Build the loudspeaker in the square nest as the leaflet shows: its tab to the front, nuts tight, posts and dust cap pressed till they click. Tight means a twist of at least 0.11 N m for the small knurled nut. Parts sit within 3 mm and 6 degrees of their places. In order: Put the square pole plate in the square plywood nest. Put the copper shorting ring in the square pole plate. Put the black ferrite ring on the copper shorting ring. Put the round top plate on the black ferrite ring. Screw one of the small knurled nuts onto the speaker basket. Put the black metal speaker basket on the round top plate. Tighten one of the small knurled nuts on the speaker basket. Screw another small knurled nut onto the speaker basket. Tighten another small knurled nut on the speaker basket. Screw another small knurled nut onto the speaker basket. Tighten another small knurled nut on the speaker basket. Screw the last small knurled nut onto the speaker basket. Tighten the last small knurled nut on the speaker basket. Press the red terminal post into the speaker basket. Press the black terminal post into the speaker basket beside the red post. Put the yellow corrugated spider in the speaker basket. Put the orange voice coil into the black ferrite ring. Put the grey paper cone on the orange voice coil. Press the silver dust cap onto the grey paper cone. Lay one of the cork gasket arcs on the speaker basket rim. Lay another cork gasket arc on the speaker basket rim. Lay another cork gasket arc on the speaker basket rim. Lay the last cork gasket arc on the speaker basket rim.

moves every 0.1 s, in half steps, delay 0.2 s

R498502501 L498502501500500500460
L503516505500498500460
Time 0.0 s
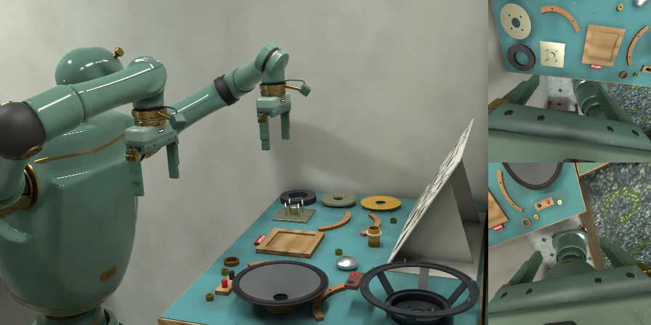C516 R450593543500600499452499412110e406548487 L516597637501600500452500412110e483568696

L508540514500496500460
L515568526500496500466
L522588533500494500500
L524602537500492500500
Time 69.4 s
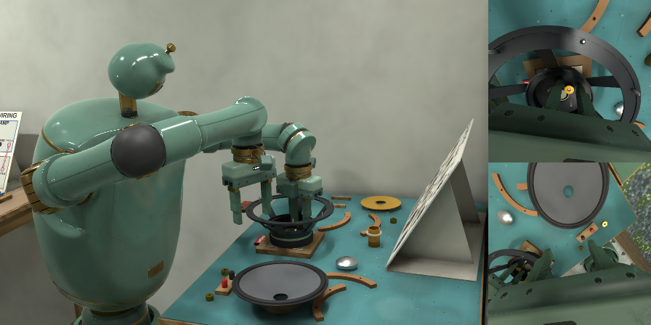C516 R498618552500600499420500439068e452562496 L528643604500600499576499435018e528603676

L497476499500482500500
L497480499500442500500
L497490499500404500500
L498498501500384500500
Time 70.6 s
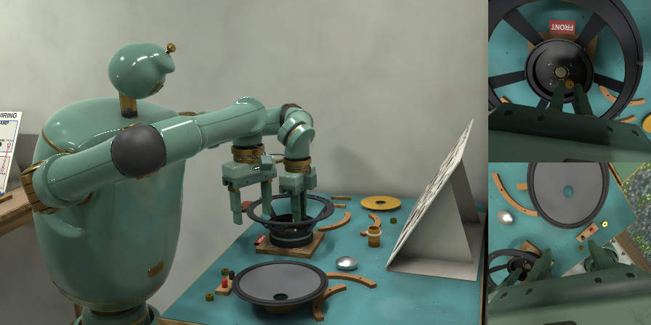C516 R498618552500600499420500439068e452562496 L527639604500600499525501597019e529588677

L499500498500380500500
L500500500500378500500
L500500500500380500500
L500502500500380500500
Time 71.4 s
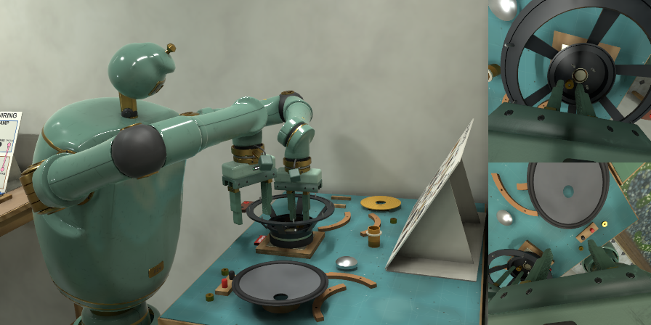C516 R498618552500600499420500439068e452562496 L528639603500600499402501517024e528579677

L500500500500378500500
L501502502500380500500
L499502503500382500500
L499500503501380502500e495468496
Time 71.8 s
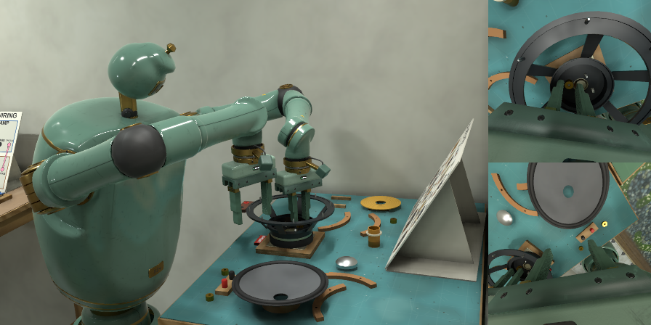C516 R498618552500600499420500439068e452562496 L528639603501600499423500436024e528575676

L498500501501382502500
L500504500500380500500
L498508501500388500500
L499518503500422500500
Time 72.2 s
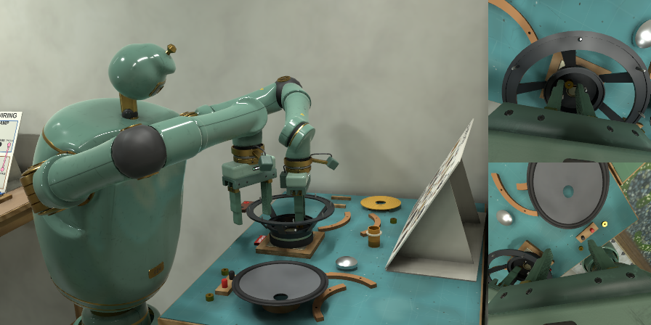C516 R498618552500600499420500439068e453562496 L528640604501600499511499401024e527569675

L498524501500462500500
L498520501500488500500
L498508501500498500477
hold
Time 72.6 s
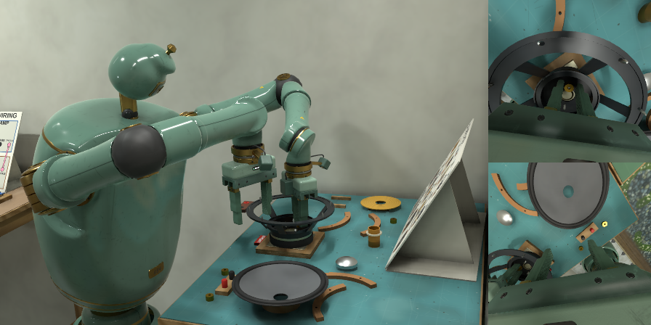C516 R498618552500600499420500439068e453562496 L528643604500600500537499407024e527568674

hold
hold
L500500500499508498500
L499500498499546498500
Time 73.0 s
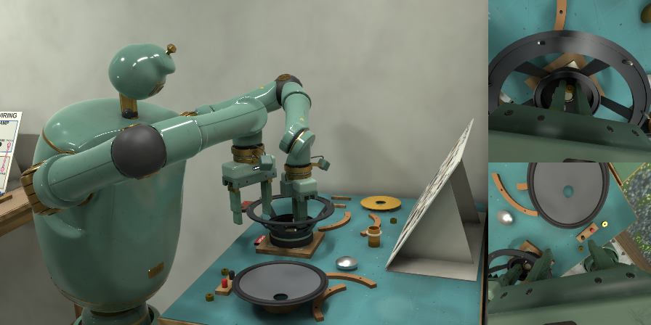C516 R498618552500600499420500439068e453562496 L528643604500600500536500407016e527568674

L499500498500588500500
L499500498500610500500
L499500498498614501500
L499500498498614501500
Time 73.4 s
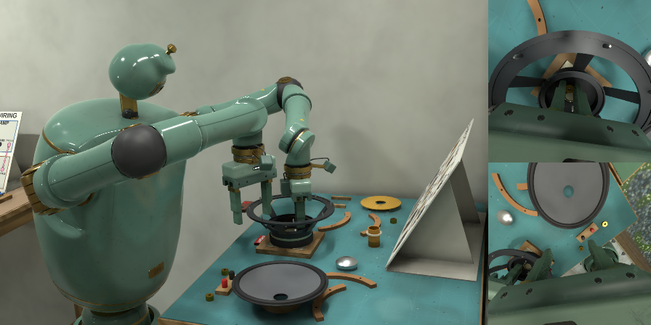C516 R498618552500600499420500439068e453562496 L528643604501600500485500401016e528572675

L499500498499612498500
L499500498499612498500
L498500497500614500500
L498500497500614500500
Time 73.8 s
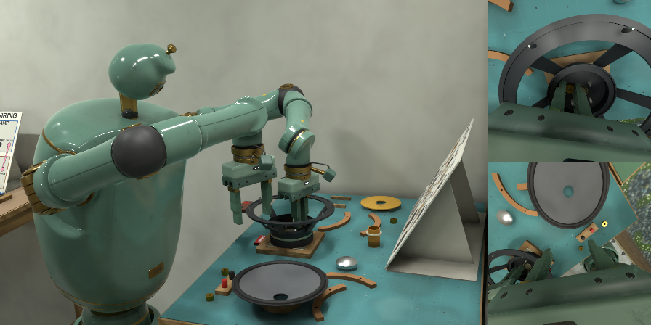C516 R498618552500600499420500439068e453562496 L528643604501600499417500444016e528577676

L498502497498614501500
L499502498498614501500e500516504
L497502499497614499500
L497502499499612498500
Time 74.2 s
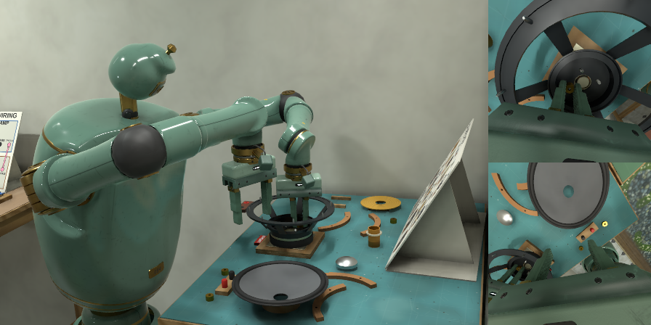C516 R498618552500600499420500439068e453562496 L528643604500600500403500524016e529581676

L497502499500614500500
L497502499500616500500
L497502499498614501500
L498502501498614501500
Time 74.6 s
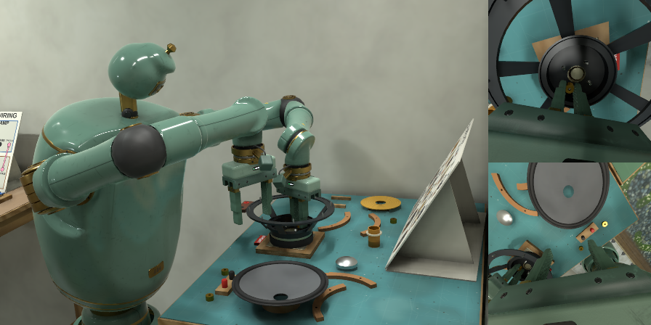C516 R498618552500600499420500439068e452562496 L527643604501600500461500592016e529585677

L498502501498612501500
L500502500499614498500
L500502500499614498500
L500502500499616498500
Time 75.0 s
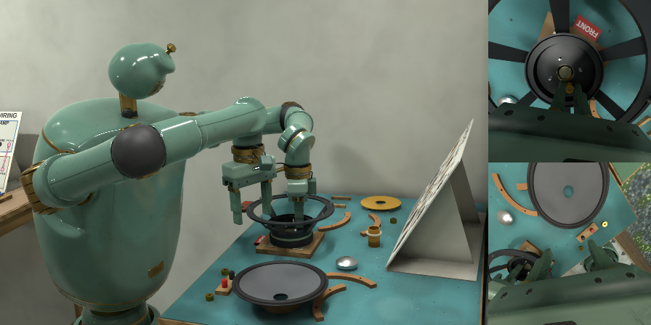C516 R498618552500600499420500439068e452562496 L527643604500600500531500595016e529590677

L500502500500614500500
L500502500500614500500
L500502500498614501500e498516501
L500502500498614501500
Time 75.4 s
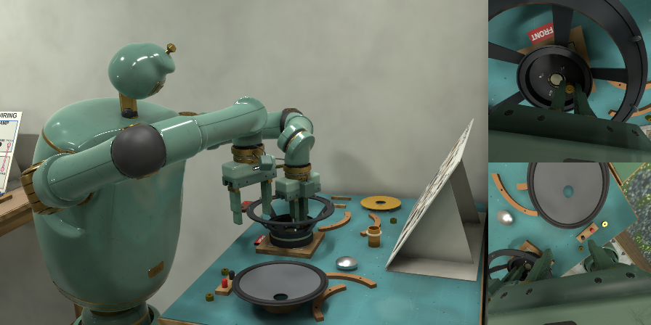C516 R498618552500600499420500439068e452562496 L527643604501600500591500541016e528594677

L502502499500614500500
L502502499500614500500
L502502499500606500500
L502502499500566500500
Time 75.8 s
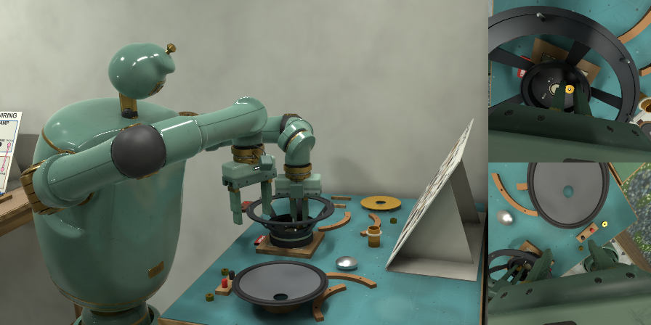C516 R498618552500600499420500439068e452562496 L528643604500600500587499451016e528598677

L500502500500526500500
hold
hold
L500502500500498500514
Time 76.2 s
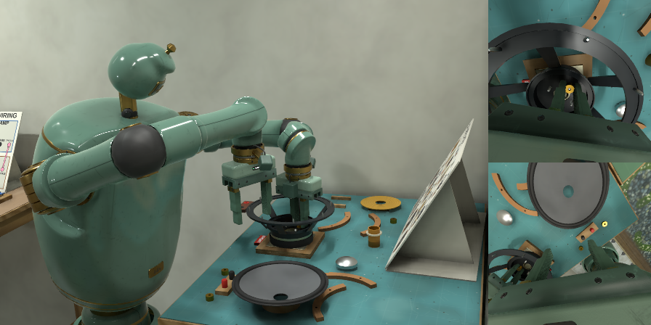C516 R498618552500600499420500439068e452562496 L528643604500600500575499434016e528600676

L500502500500498500503
L500500500
L498488501500494500500
L498476501500482500500
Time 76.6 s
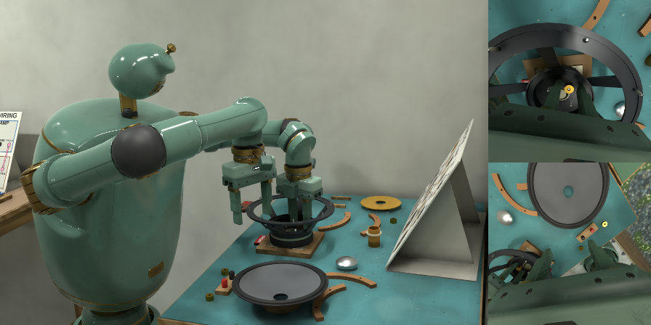C516 R498618552500600499420500439068e452562496 L528643604500600500576499435030e528600676

L498480501500444500500
L498490501500404500500
L498498501500384500500
L497500499500380500500
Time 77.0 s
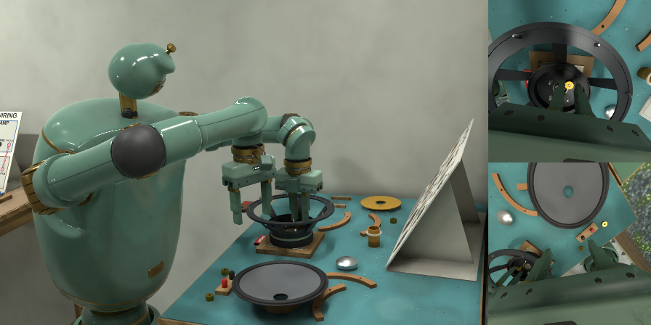C516 R498618552500600499420500439068e452562496 L528640604500600500595500468019e529595677

L497500499500380500500
L497500499500380500500
L497502499500380500500
L497502499500380500500
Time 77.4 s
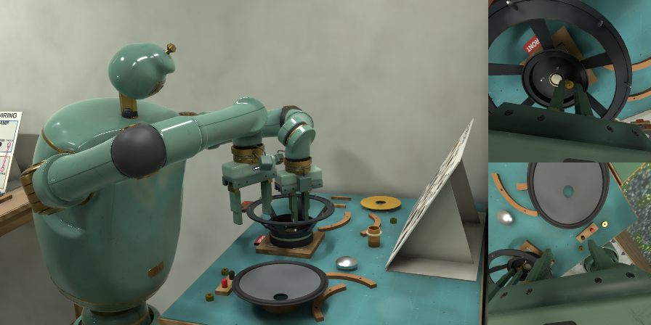C516 R498618552500600499420500439068e452562496 L528639604500600499585500553019e529590677

L497500499500378500500
L497500499500380500500
L499500498502380499500
L499502498502382499500
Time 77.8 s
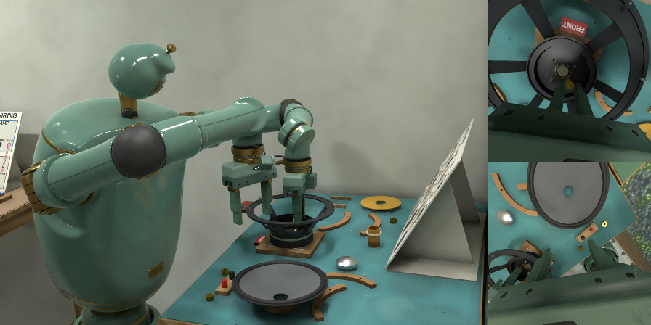C516 R498618552500600499420500439068e452562496 L527639604500600499503501600019e529585677

L499502498500380500500
L500502500500380500500
L500500500500380500500e497470499
L502500499500380500505
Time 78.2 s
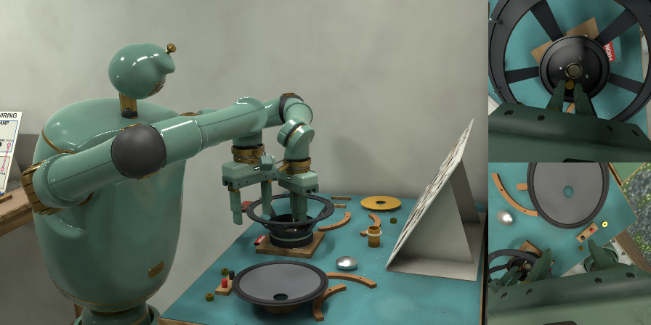C516 R498618552500600499420500439068e452562496 L527640604501600499433501574019e528581677

L500500500500380500500
L500502500500380500500
L500502500500380500500
L500500500501380502500
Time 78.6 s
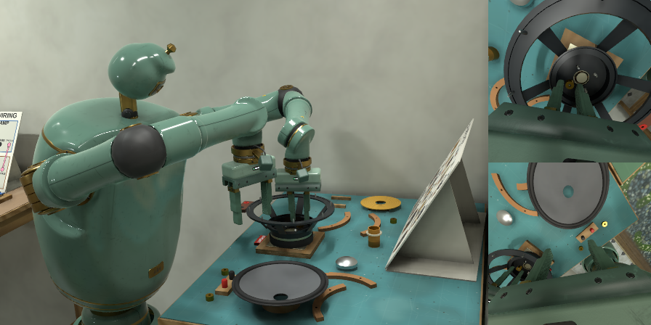C516 R498618552500600499420500439068e452562496 L528640603501600499400501496024e528575676

L498500501501380502500
L498500501500382500500
L499502503500380500500
L499502503500380500500
